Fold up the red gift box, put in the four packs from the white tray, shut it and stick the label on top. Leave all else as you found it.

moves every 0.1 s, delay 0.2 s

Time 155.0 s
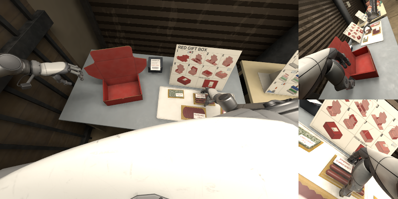C565 R595694340496600503508497600093t510496633i525605635m506605635r489604631e637577278 L391630336512599508416514447049t513482634i525416635m506416635r488416631e339552243 E486565

Rt501522502i500493502m500496501r500498501
Rt501526501i500489501m500494500
Rt501523501i499488501m500493500r500497500
Rt500521501i499488501
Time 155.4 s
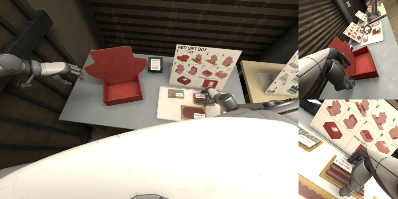C565 R595694340496600503508497600089t510499634i525604636m506604636r489604631e637577278 L391630336512599508416514447049t513482634i525416635m506416635r488416631e339552243 E486565

Rt500520500r500497500
Rt500519500r500496500
Rt500519500
R500497499t499518500
R500486499t499518500r500496501
R498473500t499518500
